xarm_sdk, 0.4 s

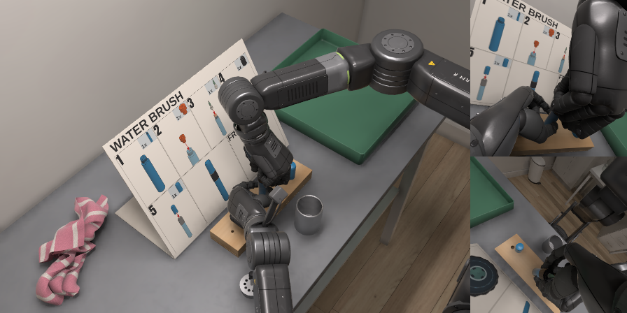R 500 -73 129, 31 0 -95, -94 -16 -31, 23, tips 15 27 125, 24 64 126, 7 65 125, -10 40 66, -21 39 60. L 501 -66 77, 9 -86 -50, -100 -10 0, 8, tips 17 -30 124, 16 -61 126, 6 -45 63, -10 -43 56, -22 -42 51. Camera 132 521 1008, 39 -52 -76, -82 -58 -2
right.set_servo_cartesian([500.1, -72.6, 128.9, -162.2, -2.9, -81.3])
right.set_gripper_position(200)
right.move_thumb(15.0, 27.2, 124.6)
right.move_index(23.8, 64.2, 125.9)
right.move_middle(6.5, 65.4, 125.4)
right.move_ring(-10.0, 40.3, 66.3)
right.move_little(-21.1, 39.5, 59.5)
left.set_servo_cartesian([501.4, -65.7, 77.4, -179.7, -59.9, -84.6])
left.set_gripper_position(69)
left.move_thumb(16.6, -30.0, 124.0)
left.move_index(16.2, -60.9, 125.9)
left.move_middle(6.3, -44.6, 63.1)
left.move_ring(-10.3, -43.0, 56.0)
left.move_little(-22.1, -42.0, 51.1)

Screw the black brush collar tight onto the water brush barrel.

right.set_servo_cartesian([499.7, -71.6, 128.7, -161.8, -3.0, -110.8])
right.set_gripper_position(43)
right.move_thumb(16.6, 44.7, 119.5)
right.move_index(22.9, 55.9, 123.2)
right.move_middle(5.5, 57.6, 122.2)
right.move_ring(-10.0, 40.3, 63.3)
right.move_little(-21.1, 39.5, 57.5)
left.set_servo_cartesian([501.2, -65.7, 77.7, -179.8, -59.9, -84.6])
left.set_gripper_position(0)
left.move_thumb(19.2, -49.0, 117.9)
left.move_index(19.0, -40.8, 118.6)
left.move_ring(-10.7, -42.5, 55.6)
left.move_little(-21.7, -41.9, 51.0)
